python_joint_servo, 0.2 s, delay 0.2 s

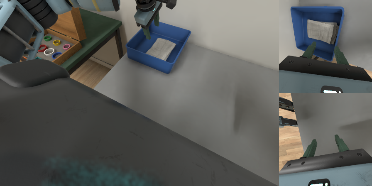R joints 117 89 -90 123 111 -77 -59, 369 -351 162, 0 42 -91, 100 1 1, 60. L joints 121 42 -86 94 -102 79 135, 623 213 225, 41 -7 -91, -90 12 -42, 61. Torso joints 415. Base. Head 29 60. Camera 168 32 504, 44 24 -87, 48 -88 0
right.servo_j([2.039, 1.557, -1.574, 2.150, 1.940, -1.342, -1.025])
right.gripper.move(0.060)
left.servo_j([2.114, 0.727, -1.503, 1.634, -1.783, 1.377, 2.360])
left.gripper.move(0.061)
torso.move(0.415)
base.move(0.000, 0.000, 0.000)
head.move(0.498, 1.051)

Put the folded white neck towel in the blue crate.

left.servo_j([2.095, 0.675, -1.511, 1.527, -1.749, 1.398, 2.310])
left.gripper.move(0.056)
head.move(0.495, 1.050)
